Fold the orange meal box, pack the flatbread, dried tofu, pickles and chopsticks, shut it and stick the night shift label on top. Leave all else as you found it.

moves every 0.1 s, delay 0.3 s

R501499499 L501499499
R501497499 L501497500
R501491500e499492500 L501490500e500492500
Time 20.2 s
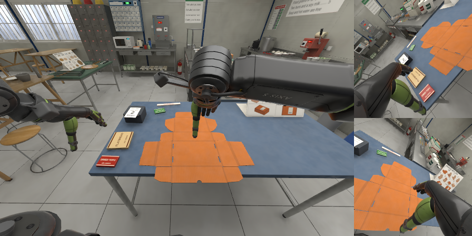C537 R518562328499600501530500595096t515488623i521606624m504606625r487607622l472604602e585522282 L425571323500600500471500404096t515512623i521394624m504394625r487393622l472396602e377524236

R501483500e499484501 L501483499e500484500
R501476499e499478500 L501476499e500479500
R501475499e499477500 L501474500e500479500
R501476499e499477500 L501475500e500479500
R501477499e499478500 L501477499e500479500
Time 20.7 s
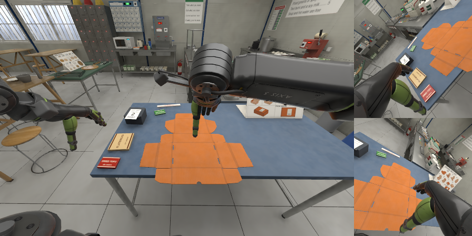C537 R518562328499600501530499595096t515488623i521606624m504606625r487607622l472604602e585523282 L425571323500600500471500404096t515512623i521394624m504394625r487393622l472396602e377525236

R501479499e499479500 L501479499e500480500
R501480499e499480501 L501480499e500481500
R501479499e499480501 L501479499e500480500
R501481500e499481501 L501481499e500479500
R501488499e500484502 L501487499e500481500
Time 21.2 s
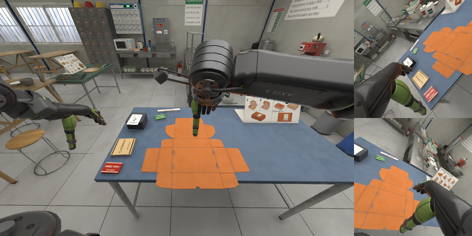C537 R518561328500600501530500595096t515488623i521606624m504606625r487607622l472604602e585522281 L425570323500600500471500404096t515512623i521394624m504394625r487393622l472396602e377525236

hold
hold
R501499499
hold
hold
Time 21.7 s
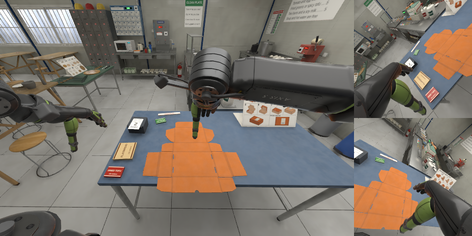C537 R518563328500600500530500595096t515488623i521606624m504606625r487607622l472604602e585522282 L425572323500600500471500404096t515512623i521394624m504394625r487393622l472396602e377524236

L501498499 B500499502
B502493513
B506483530
B510473546
R506499499 B512467557
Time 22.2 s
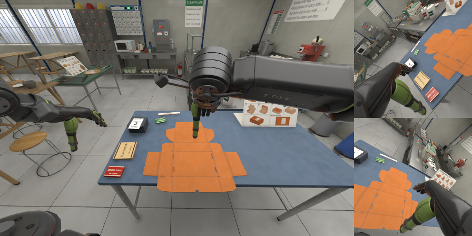C537 R519563328500600501530500595096t515488623i521606624m504606625r487607622l472604602e586522281 L425572323500600500471500404096t515512623i521394624m504394625r487393622l472396602e377524236

B513464562
B513464561
B512469554
B509477541
B505487523
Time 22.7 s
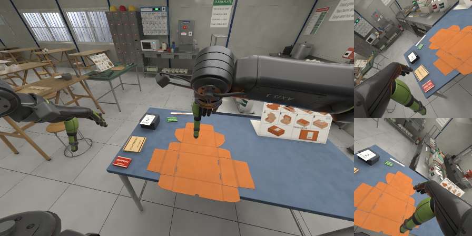C537 R519562328499600501530500595096t515488623i521606624m504606625r487607622l472604602e585522280 L426571323499600501471500404096t515512623i521394624m504394625r487393622l472396602e375524239

hold
hold
hold
hold
hold
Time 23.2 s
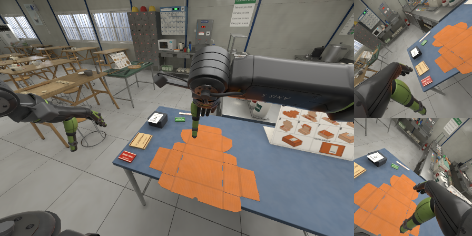C537 R518563328499600500530500595096t515488623i521606624m504606625r487607622l472604602e584522282 L425572323500600500471500404096t515512623i521394624m504394625r487393622l472396602e376524235

hold
hold
hold
hold
hold
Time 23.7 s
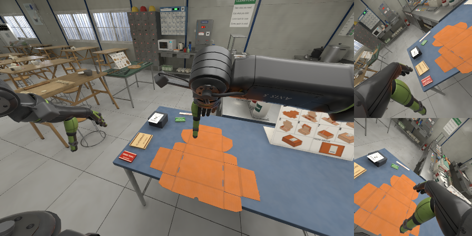C537 R518563328499600501530500595096t515488623i521606624m504606625r487607622l472604602e585522282 L425572323500600500471500404096t515512623i521394624m504394625r487393622l472396602e377524236

hold
R500501498499500502500
R496503496497501505500
R490506495495502509500e500504502
R485509493493502514500e501507503
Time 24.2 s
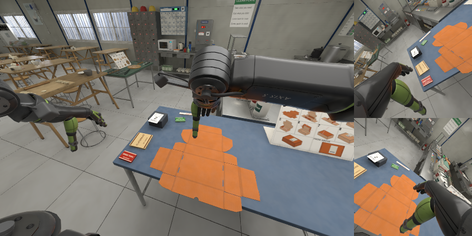C537 R518563328499600500530500595096t515488623i521606624m504606625r487607622l472604602e585522282 L425572323500600500471500404096t515512623i521394624m504394625r487393622l472396602e377524236

R480511491490503518500e503512504
R476510488487505521500e503513504
R473508486484507525500e503517505
R469504485482509528500e505519505
R466500484478512531500e505522505
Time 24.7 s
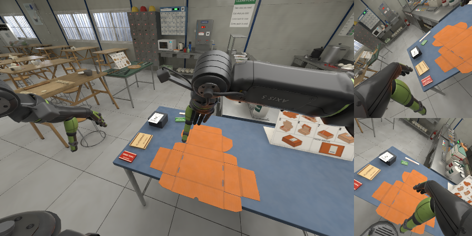C537 R509568325475596487532521593096t515488623i521606624m504606625r487607622l472604602e586526283 L425572323500600500471500404096t515512623i521394624m504394625r487393622l472396602e377524236

R465492484474514533500e505522504
R465484487469516536500e505526504
R468476492465519537500e506528503
R473469499460522538500e506530502
R481462508455523538500e506534501
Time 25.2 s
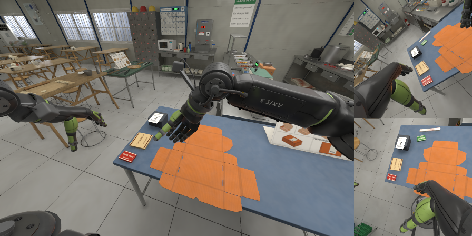C537 R488566316424555466522571567096t515488623i521606624m504606625r487607622l472604602e589536285 L425572323500600500471500404096t515512623i521394624m504394625r487393622l472396602e377524236

R491458519451523538500e506534498
R502458529448523538500e507532497
R515460537448522537500e508529495
R526463541449519536500e510524493
R535468542450517535500e510521492
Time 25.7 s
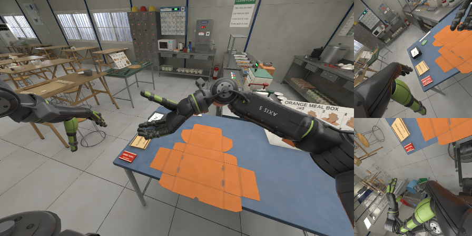C537 R477544323405469497469595491096t515488623i521606624m504606625r487607622l472604602e592553286 L425572323500600500471500404096t515512623i521394624m504394625r487393622l472396602e377524236

R542475542452516533500e511517491
R547484540453515532500e514513489
R550495538454514531500e515510488
R551507535454513530500
R549517530453512528500
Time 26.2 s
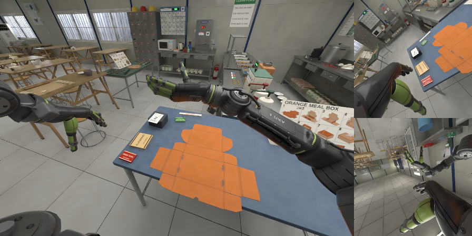C537 R496526348448450569415521451096t515488623i521606624m504606625r487607622l472604602e598565282 L425572323500600500471500404096t515512623i521394624m504394625r487393622l472396602e377524236

R546528524453511527500
R543535517455510526500
R537542508456510524500e511511487
R532544500456509522500e510509488
R526545491458507521500e510507488
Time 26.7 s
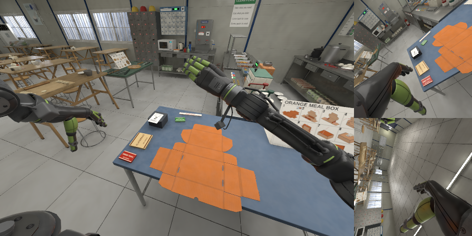C537 R523538367481511598419442491096t515488623i521606624m504606625r487607622l472604602e605569275 L425572323500600500471500404096t515512623i521394624m504394625r487393622l472396602e377524236

R522544484460507519500e510507487
R520544478461507516500e510505487
R520542473462507512500e511503486
R522540470466507507500e512501485
R526536469473507501500e512501484
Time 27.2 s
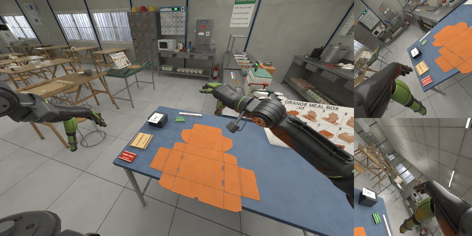C537 R538565362476572566451433555096t515488623i521606624m504606625r487607622l472604602e611574268 L425572323500600500471500404096t515512623i521394624m504394625r487393622l472396602e377525236

R531533472478507496500e512502483
R533528475483507493500e511500484
R534524478487506490500e510499485
R532520481490505489500e508499487
R529515484493504490500e507498488
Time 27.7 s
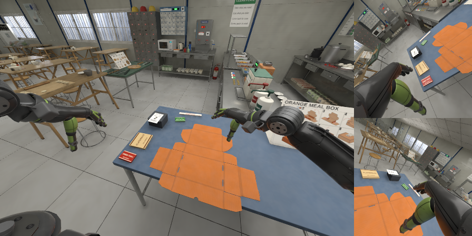C537 R552587346477594524466469589096t515488623i521606624m504606625r487607622l472604602e617575259 L425572323500600500471500404096t515512623i521394624m504394625r487393622l472396602e377525236

R524511487495503492500e506498490
R517508490496502494500e504499493
R509504494497502496500
R504501497
R501500499
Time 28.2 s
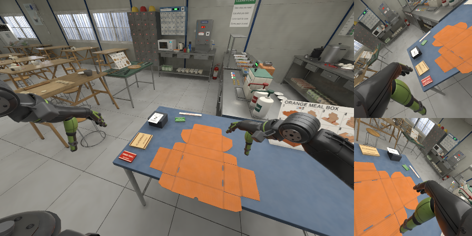C537 R568597336495599510470489595096t515488623i521606624m504606625r487607622l472604602e622575251 L425572323500600500471500404096t515512623i521394624m504394625r487393622l472396602e377524236

hold
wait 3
R501498499
R501498498
hold
hold
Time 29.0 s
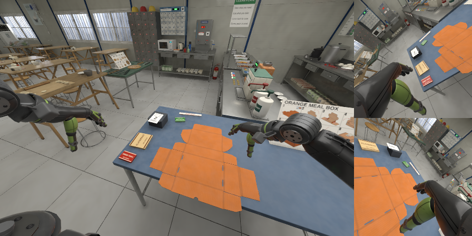C537 R569598335498600508471492595096t515488623i521606624m504606625r487607622l472604602e622575251 L425572323500600500471500404096t515512623i521394624m504394625r487393622l472396602e377525236

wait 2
Ri499500500m500487500r500495501
Ri496500500m500461491r500472499l501485506
Ri495500500m501444468r501440477l505454502
Ri495500500m502454454r502442452l507437477
Rm502477460r505467448l506453454
Rr503492468l504482458
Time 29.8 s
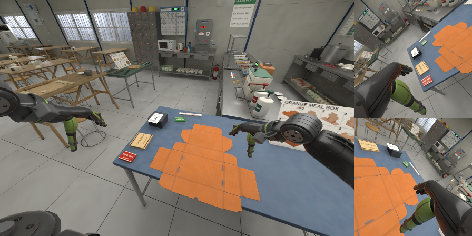C537 R569597335498600508471491595095t515488623i520606624m504590624r487597623l472601604e623574251 L425572323500600500471500404096t515512623i521394624m504394625r487393622l472396602e377525236

Rr500499492l500500480
Rr500500498l501500496
Rr499500498l501500497
R503503502500499500500 L513507508501503500500
R507511507501498500500l500500498 L532520523501509499500
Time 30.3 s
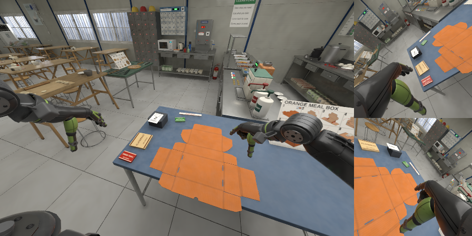C537 R569597335498600508471491595072t515488623i515605624m506543575r491540568l478539562e623574251 L425572323500600500471500404096t515512623i521394624m504394625r487393622l472396602e377525236

R509517512501497500500l500500499 L544530534501513499500
R510518514501497501500 L547532537502513498500
R509514511501497501500 L542527531502511498500
R507510507 L532520522502509499500
R505507504501499500500 L525515517503507499500
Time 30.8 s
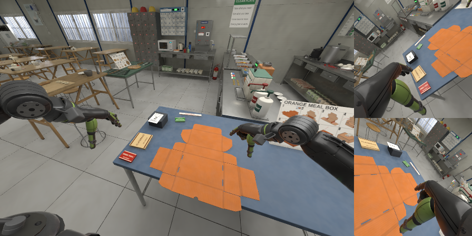C537 R572602338497600509468491594072t515488623i515605624m506543575r490540566l479539560e622576251 L437580332501600501460501408096t515512623i521394624m504394625r487393622l472396602e374529255

R504507503501498500500 L524515516502506499500e516568538
R506511506501498500500 L532520522502508499500
R509515510501498501500 L542526530502512499500
R511517512501497501500 L547530533502514498500e545554539
R511516512501497500500 L547530532503513498500
